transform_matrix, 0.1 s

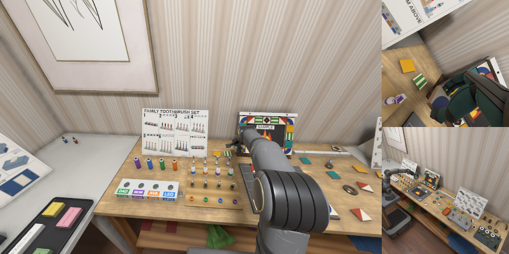R 567 -63 127, 3 -24 -97, 100 1 3, 39, tips 13 12 104, 18 63 106, 4 64 105. Base. Camera 28 165 616, 83 6 -55, 7 -100 0
matrix: -0.005 0.999 0.032 0.567 0.972 0.013 -0.237 -0.063 -0.237 0.030 -0.971 0.127; gripper: 0.039; thumb: 0.013 0.012 0.104; index: 0.018 0.063 0.106; middle: 0.004 0.064 0.105
base: 0.000 0.000 0.000

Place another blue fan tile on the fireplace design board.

matrix: 0.014 1.000 0.018 0.525 0.971 -0.009 -0.238 -0.104 -0.238 0.021 -0.971 0.101; gripper: 0.024; thumb: 0.014 0.028 0.102; index: 0.018 0.052 0.104; middle: 0.004 0.060 0.104
